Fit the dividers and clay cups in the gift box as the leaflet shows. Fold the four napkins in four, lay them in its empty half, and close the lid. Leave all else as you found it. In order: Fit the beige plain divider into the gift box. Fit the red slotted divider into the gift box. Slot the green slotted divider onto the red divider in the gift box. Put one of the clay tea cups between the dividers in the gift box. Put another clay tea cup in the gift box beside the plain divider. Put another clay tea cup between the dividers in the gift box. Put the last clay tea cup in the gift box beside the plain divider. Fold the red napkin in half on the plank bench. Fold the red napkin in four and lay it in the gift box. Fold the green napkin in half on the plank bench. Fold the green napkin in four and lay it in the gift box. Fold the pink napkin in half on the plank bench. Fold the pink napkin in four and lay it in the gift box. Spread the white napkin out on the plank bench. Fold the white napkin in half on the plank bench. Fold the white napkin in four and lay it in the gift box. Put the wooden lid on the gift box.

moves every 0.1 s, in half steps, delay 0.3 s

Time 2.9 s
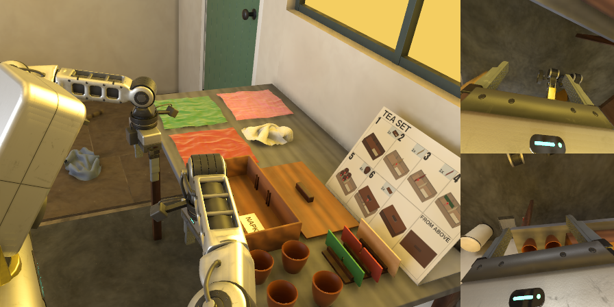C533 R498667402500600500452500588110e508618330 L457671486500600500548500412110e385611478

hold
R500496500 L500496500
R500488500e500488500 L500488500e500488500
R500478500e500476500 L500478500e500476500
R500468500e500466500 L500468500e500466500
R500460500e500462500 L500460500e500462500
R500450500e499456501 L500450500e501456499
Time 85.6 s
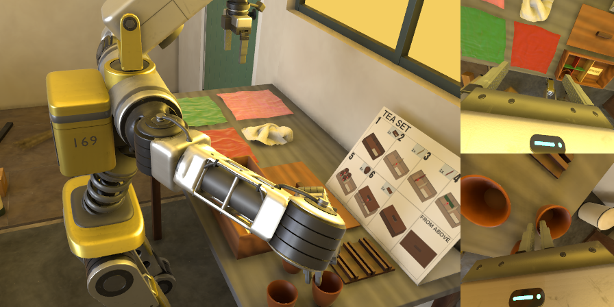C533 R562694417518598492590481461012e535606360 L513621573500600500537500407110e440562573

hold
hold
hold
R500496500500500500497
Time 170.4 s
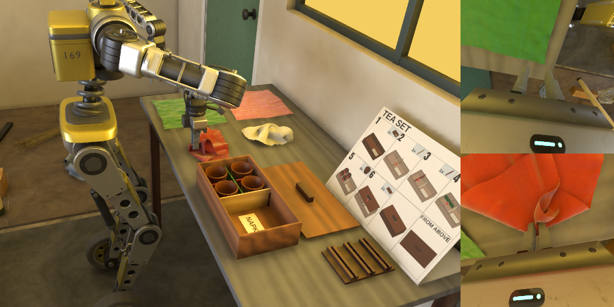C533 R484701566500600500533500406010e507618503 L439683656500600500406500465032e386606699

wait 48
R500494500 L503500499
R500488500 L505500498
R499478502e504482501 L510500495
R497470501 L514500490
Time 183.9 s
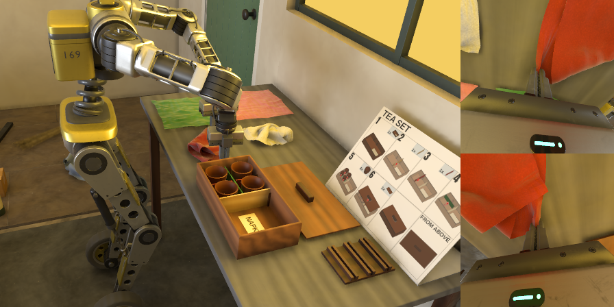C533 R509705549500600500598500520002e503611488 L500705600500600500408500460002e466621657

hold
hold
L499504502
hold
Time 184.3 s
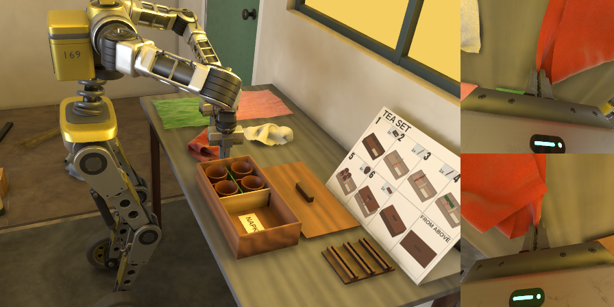C533 R509705549500600500598500520002e503611488 L500705600500600500408500460002e466621657

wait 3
R499502497 L499502502
R499500497 L499498502
R498494499 L497492501
R498486499 L498486499
R500480500 L498482499
R500478500e499484496 L496478499
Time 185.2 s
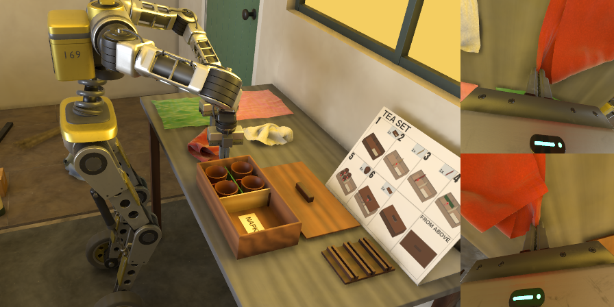C533 R509705549500600500598500520002e503611488 L500705600500600500408500460002e466621657

R501474498500498500500e498480493 L494472498
R499468497500496500500 L492468499
R499464497500494500500 L488464498500502500500
R499460497500492500500 L486460497
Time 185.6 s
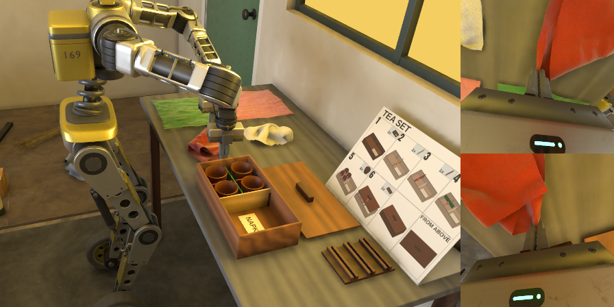C533 R509701548500600500598500520002e503608487 L499700600500600500408500460002e466618658

R498456499500492500500 L485458499499502502500
R499456497500490500500 L485456499e498470512
R499456497500490500500 L484456497500502500500e499468510
R497456497500490500500 L484456497500502500500
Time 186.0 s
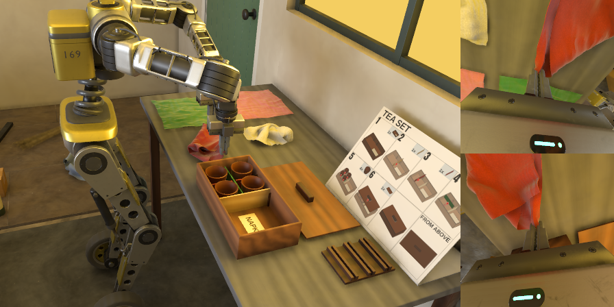C533 R509693548500600500597500524002e502605484 L497693599500600500408500461002e466614660

R497454497498490499500 L482454496500502500500
R497454497498492499500 L484454497500502500500
R495454496500494500500e491478490 L484452497
R495450496e488474485 L486450497499502502500
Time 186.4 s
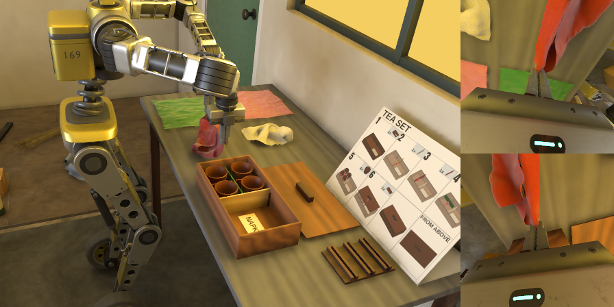C533 R508682547500600500595500532002e499599481 L493682599500600500407500462002e465607663

R493448495499498502500 L486448497
R491448497 L486448497
R491446497 L486446497
R493444495 L487446495
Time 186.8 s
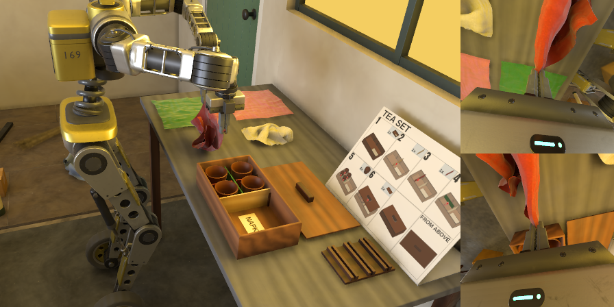C533 R507673547500600500593499536002e497596478 L490673598500600500407500463002e464602664

R491446495 L487446495e496464499
R491448497 L486446497
R491446497 L486446497
R491446495 L486446497
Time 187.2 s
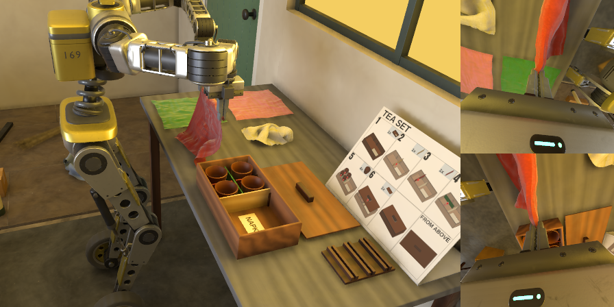C533 R505659546500600500593500536002e494591475 L486659597500600499407499464002e463594665

R493452495 L489452496
R494460498 L491460497
R496472499e494484498 L494472500
R498482499 L496482501
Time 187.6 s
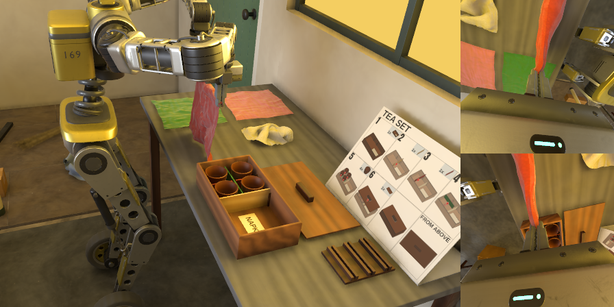C533 R503649545500600500593500536002e492588474 L484649597500600499407499464002e462589665

R498492499
L500498500
R501500498
hold
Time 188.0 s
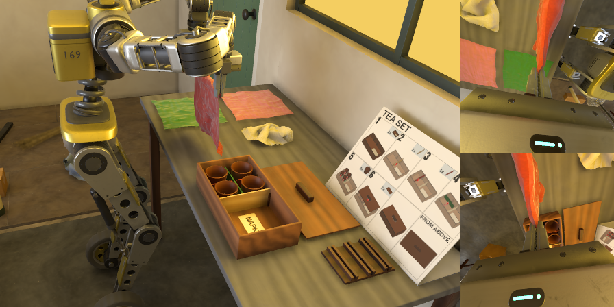C533 R502642545500600500593500536002e491585473 L482642596500600499407499464002e461586665

hold
hold
R500504500 L499504502
R500508500 L499508502
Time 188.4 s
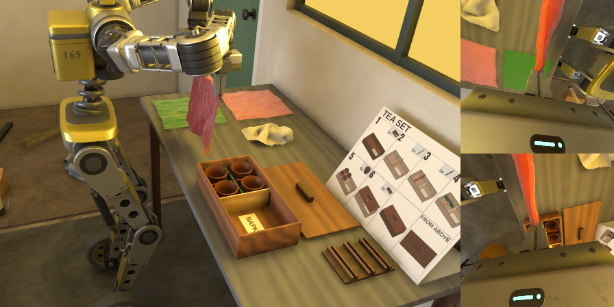C533 R502642545500600500593500536002e491585473 L482642596500600499407499464002e461586665

R501514498 L497514501
R501518498501498498500 L497520501503500499500
R506522500 L503524503
R511524504 L509524505
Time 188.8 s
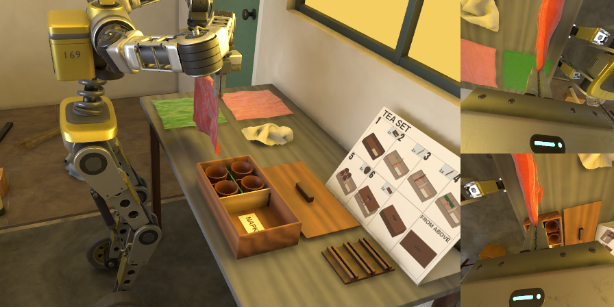C533 R502642545500600500593500536002e491585473 L482642596500600499407499464002e461586665

R519524507 L518524508
R526522509 L523522512
R532520511 L529520514
R536518512 L535518516e499504502
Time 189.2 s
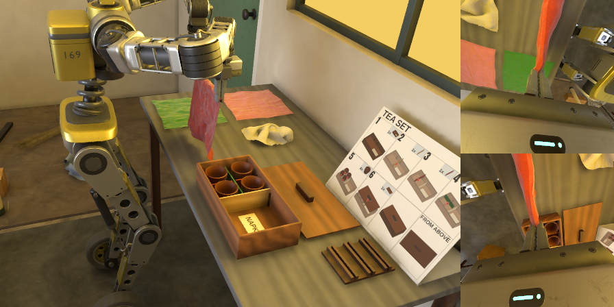C533 R504648545500600500593500537002e493587474 L483648597500600500407500464002e462589665

R536520512 L537520515
R536520512e514498520 L535520514
R533524509 L531524513
R532526511 L529526514
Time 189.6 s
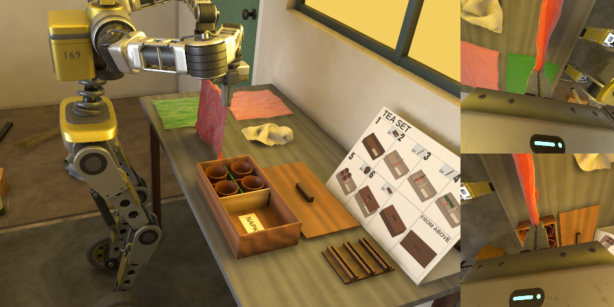C533 R509651548500600500593500537002e495588477 L489651599500600500407500464002e462591666

R530528510 L529530514
R530530510 L529530514
R528532510 L528532512
R528532510 L528532512
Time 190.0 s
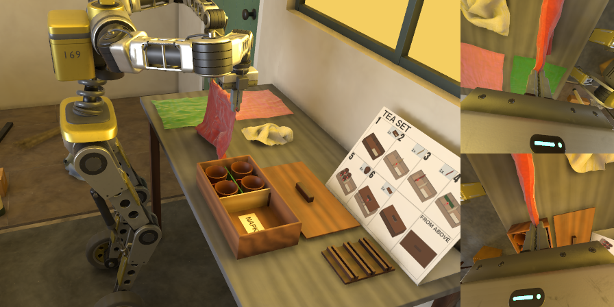C533 R516656550500600500593500537002e498589481 L496656602500600500407500464002e463594665

R528532510 L525532513
R526532509 L525532513
R525532507 L524534510
R527534507 L524534510
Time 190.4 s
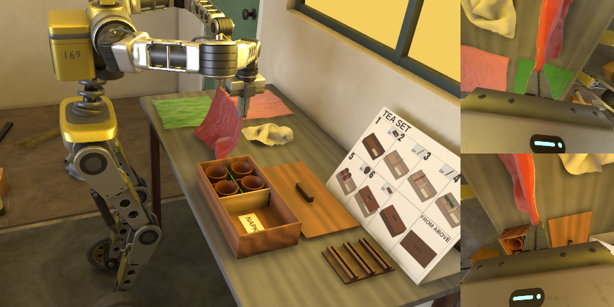C533 R523664553500600500593500537002e502593487 L503664604500600500407500464002e464599664

R526536509 L523534512
R525534508 L523534512
R521530505 L522532510
R518526504 L518528508
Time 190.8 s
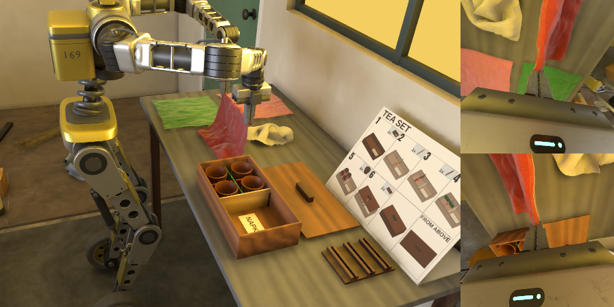C533 R528670555500600500593500537002e504595490 L508670606500600500407500464002e465602663

R514518503 L513520506
R510512501 L507512505
R506506500 L505506504
hold
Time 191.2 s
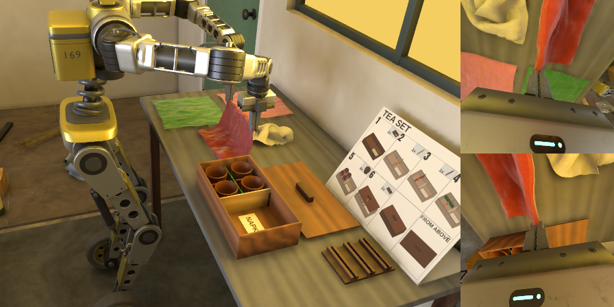C533 R532677557500600500593500537002e506598494 L512677608500600500407500464002e466607661

hold
hold
R504498499 L501498503
R508496501 L505496504
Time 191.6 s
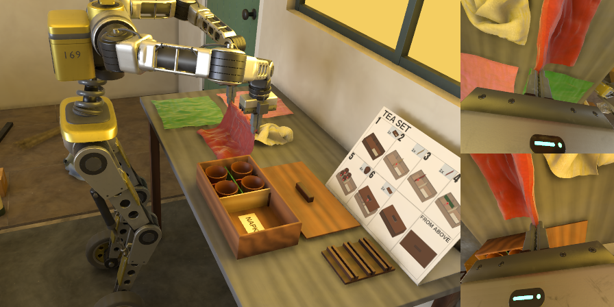C533 R533678557500600501593500537002e506599495 L513679609500600500407500464002e466608661

R512494502 L511494506
R516492503 L514492507
R520490505 L518490508
R523488506e505490516 L520488509e505488491
R525488507498500499500 L522488510
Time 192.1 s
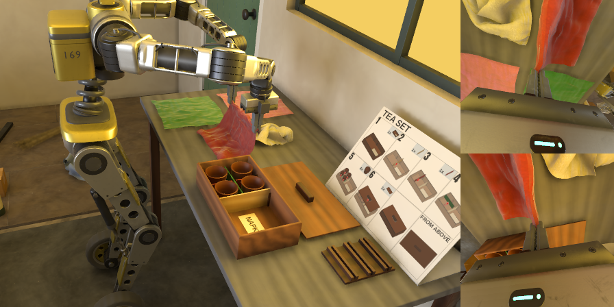C533 R535678558500600500593500537002e506599495 L514678609500600500407500464002e466608660

R523488508 L522488510
R521490505 L518488508
R518490504 L516490508500498500500
R512494502 L513492506
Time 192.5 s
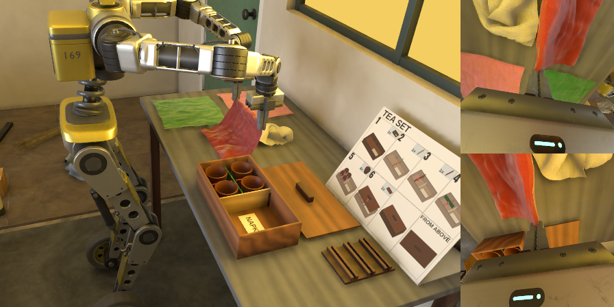C533 R539676559500600500593500537002e507598498 L519676611500600500407500464002e467606659

R510496501 L507496505
L505498504502500501500
hold
hold
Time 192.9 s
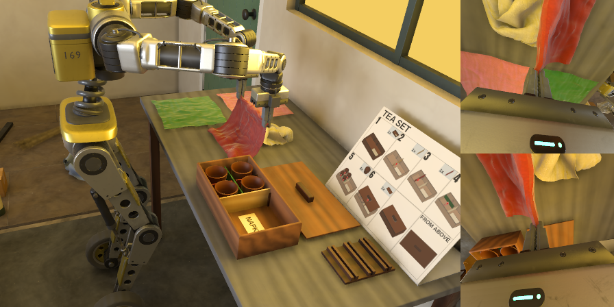C533 R542674560500600500593500537002e508597501 L522674612500600500407500463002e468606658

hold
R499492497 L497492501
R497484497 L496484501
R493472495 L492472499
R489460494 L488462498
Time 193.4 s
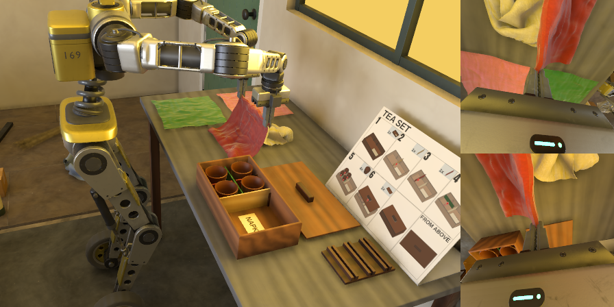C533 R543673561500600500593500537002e508597501 L523673612500600500407500463002e468605657

R486448493 L484450497
R484444492 L483444494
R484442490 L483442494e493464508
R486442491499502502500 L484444497e494464506
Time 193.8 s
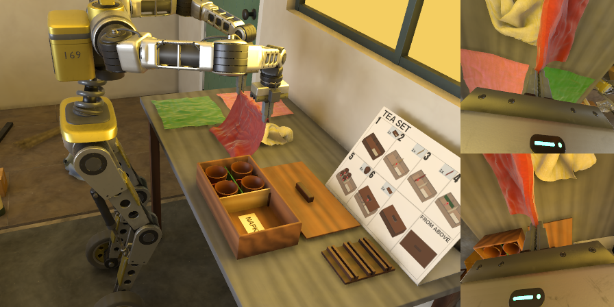C533 R541668560500600500593500537002e507595499 L521668611500600500407500463002e467603658

R486444493 L484446497e494468504
R486448493 L484450497
R489454494 L487454495
R491460495 L489460496
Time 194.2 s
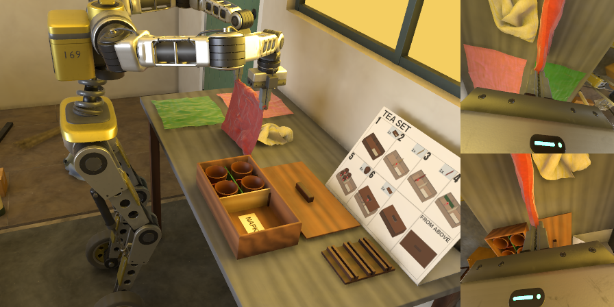C533 R538656559500600500593500537002e505589495 L518656610500600500407500463002e466596660

R493472495 L492472497
R495482496 L496482501
R499490497 L497492501
hold
